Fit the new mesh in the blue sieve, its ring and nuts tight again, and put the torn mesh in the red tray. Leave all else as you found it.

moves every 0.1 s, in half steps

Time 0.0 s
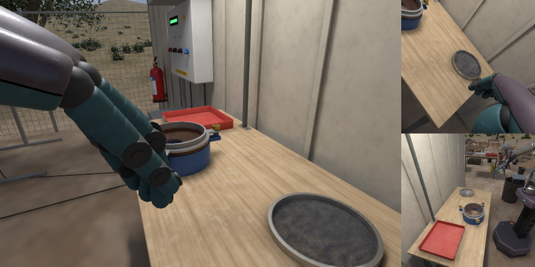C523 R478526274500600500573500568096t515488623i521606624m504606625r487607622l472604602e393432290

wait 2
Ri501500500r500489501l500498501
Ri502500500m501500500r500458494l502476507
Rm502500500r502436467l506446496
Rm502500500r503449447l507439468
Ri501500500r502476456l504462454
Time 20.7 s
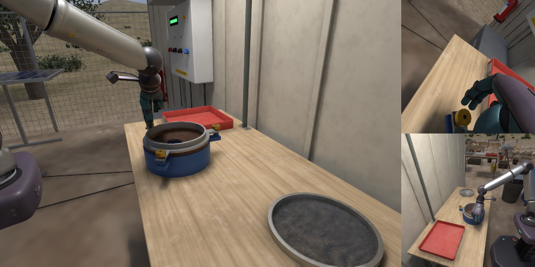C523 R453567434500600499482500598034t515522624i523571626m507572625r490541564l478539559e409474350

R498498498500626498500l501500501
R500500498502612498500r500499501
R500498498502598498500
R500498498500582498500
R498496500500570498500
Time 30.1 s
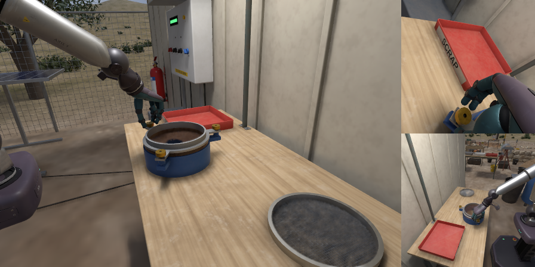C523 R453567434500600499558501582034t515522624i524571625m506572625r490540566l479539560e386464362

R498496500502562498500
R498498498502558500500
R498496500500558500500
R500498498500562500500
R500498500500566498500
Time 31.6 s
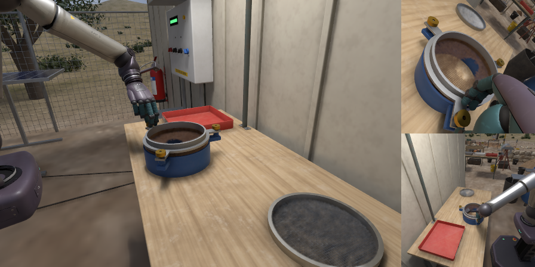C523 R453566434501600500549500413034t515522624i524571625m506572625r490540566l479539560e389472396

R498504500500628502500
R498504498500608502500
R498504498502572502500
R498502498
hold
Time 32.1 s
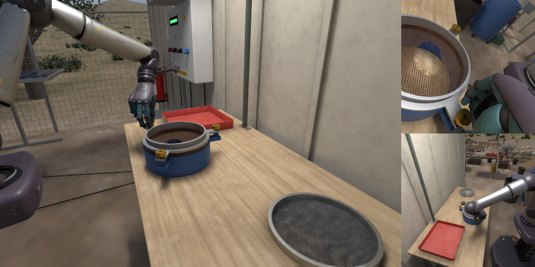C523 R453567434501600499484500401034t515522624i524571625m506572625r490540566l479539560e397480406

hold
hold
Rt500505500i500495500m500495500
hold
Ri500495500m500495500
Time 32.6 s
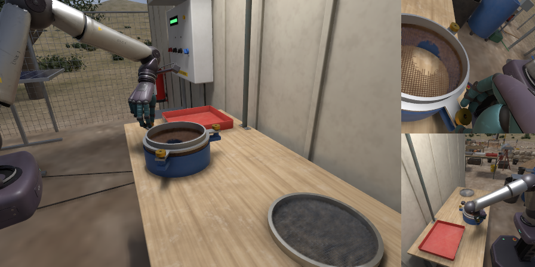C523 R453567434500600500482500402026t515526624i524567625m506567625r490540566l479539560e397480406

Rt500504500i500495500m500495500
Rt500504500i500495500m500495500
Rt500504500i500495500m500495500
Rt500501500i500498500m500499500
Rt501509497i499495498m500496498r500500499l500500499
Rt502518494i498492497m500492496r500500497l501500497
Rt502522492i498490496m500490495
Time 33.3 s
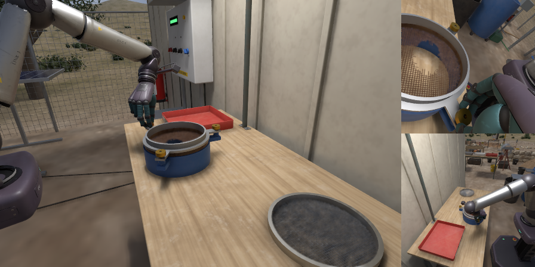C523 R453567434500600500482500402019t515529624i524563625m506563625r490540565l479539559e397480406

R500498498500490500500i498490497r500500497
R500498496500458500500t502520493i498489496r500500497l501500497
R500496496500422500500t502520494
R500496496500390500500t502519494i498489497r500500497e457456448
R500496498500374500500t501514496i499493498m500494498r500501497l500500498
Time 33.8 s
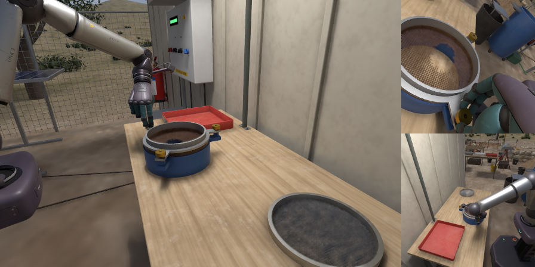C523 R453567434500600500517500401018t515529624i524562625m506562625r490540561l479539555e393476402

R500496498500366500500t501515496i499492498l500500498
R500498498500362500500t501517495i499491497m500493497r500501497l500501498
R500498498500362498500t502520494i498490497m500491497r500501498
R498498498500362498500t502521493m500491496l500501499
R498498498500362500500r500501499l500501499
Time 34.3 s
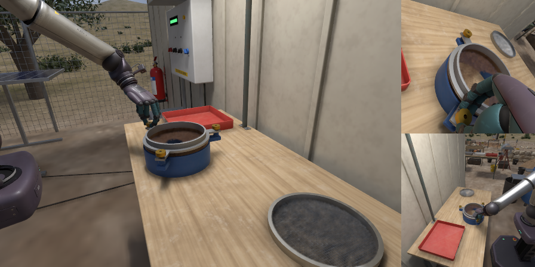C523 R453567434500600500591500459018t515529624i524562625m506562625r490541557l479540552e383466384

R498498498500370500500r500501499
R498498498500390500500l500501499
R498498498502414500500
R498498498502428500500i498489496r499501499
R498498498502436500500
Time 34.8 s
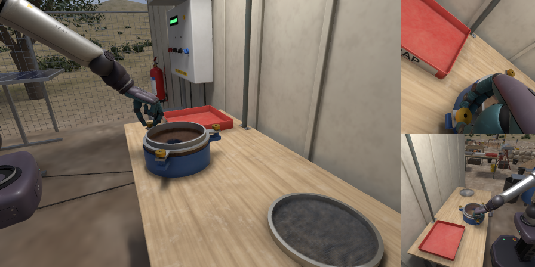C523 R453567434500600499594500534018t516530624i524563626m506563625r490542556l478541551e378464371

R498498498502438500500
R498498498502442500500
R500498498502444500500
R498498498502446502500
R498498500502442502500t500518494i498487496m500489496
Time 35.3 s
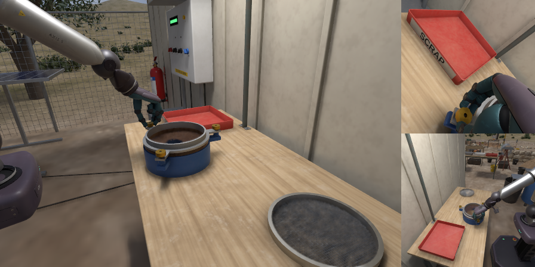C523 R453567434501600499572500570018t516531624i524564625m506563625r490543556l478541551e381464366

R498498500502432502500e558512459
R498498500502422502500
R498498500502410504500
R498496500502394504500
R498496500502378504500
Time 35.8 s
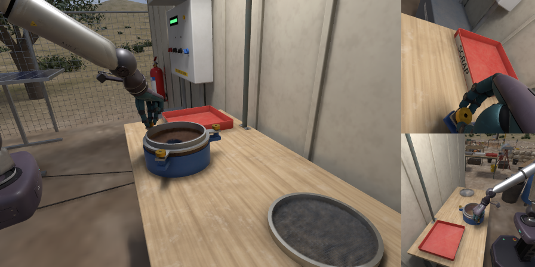C523 R453567434502600498523501597018t514531624i524563625m506563625r490543556l478541551e395467357

R498496500502368504500
R498496498502364504500t502516495i498491497m500491496r500501500
R498498498502362502500t502513496i499492498m500493497
R498498498500362502500
R498498496500362500500t502514496
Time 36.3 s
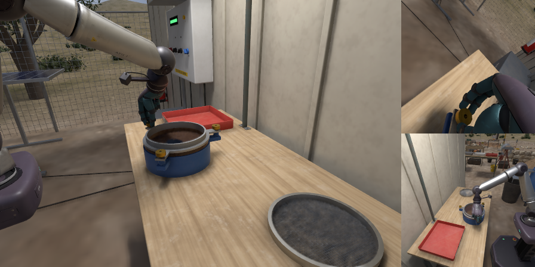C523 R453567434501600500432500574018t514529624i524562625m506563625r490543556l478541551e422481354

R498498496498364500500
R498498496498372502500
R498498496498386502500
R498498496498422502500
hold
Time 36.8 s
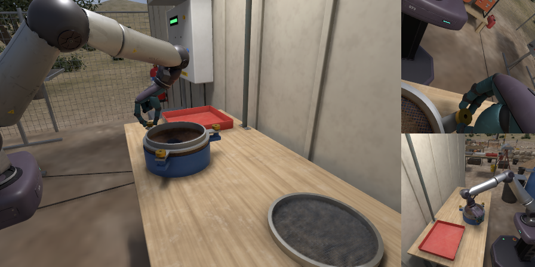C523 R453567434500600500400500496018t514529624i525562625m506563625r490543556l478541551e435494367

hold
Rt503517495i498492497m500492497
Rt504519495i498491497m500491497
Rt504521493i498490496m499490496
Rt502511497i499495498m500495498
R498498498500504500500t499500500i500500501m500501500
Rt500498500i500502500m501503500
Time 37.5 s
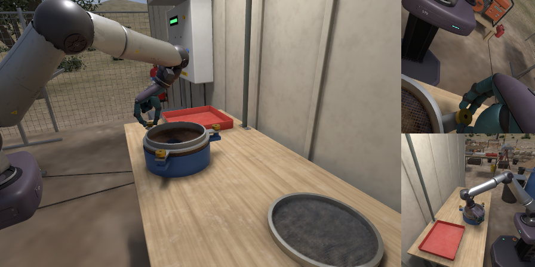C523 R453567434500600500401500490019t514529624i525562625m506563625r490543556l478541551e436495368

R498498498500506500500t500496500i500504500m500504500
R498498498500524500500t501493500i500509500m500508500r500499502l500499501
R500496498500556500500t501493500i499509500m500507500r500500504l501497503
R500496498500590498500t501497500i499505500r500499505l501498505
R498496498502616500500t501500500m500501500r501497505
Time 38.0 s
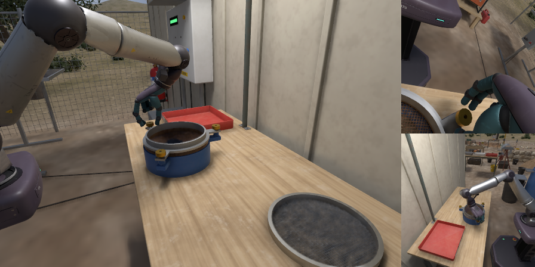C523 R453567434500600499401500515036t514521624i524572626m506572625r490543560l479539554e433492364

R498494498502630500500r500497504
R498494498502636500500r500498503l500501503
R500494498500638500500r500500502
R500496498500638500500r500500502l500500503
R500498500502638500500
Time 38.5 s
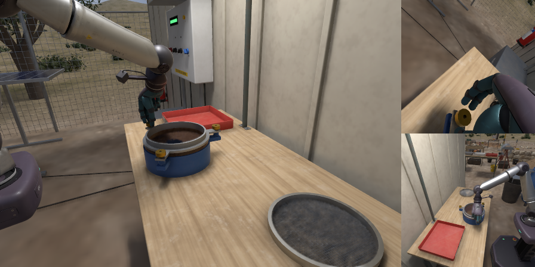C523 R453566434500600499454501589035t515522624i524572625m506571625r490540565l478540558e415477353

R498498498502640498500r500500501
R498500498502632498500
R498498496500618498500
R500500498500602498500
R500498498500588498500
